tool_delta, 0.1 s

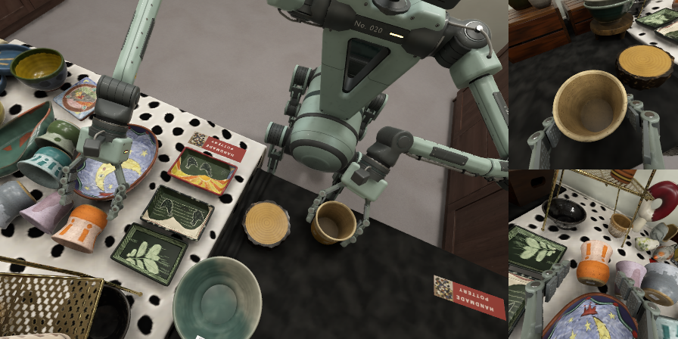R -298 555 206, -28 62 -73, -96 -13 25, 87. L 226 594 182, -46 64 -61, -80 1 60, 84. Camera 628, 8 87 49, 100 -9 0

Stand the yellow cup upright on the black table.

R500499528500500500500 L500500500499500499531
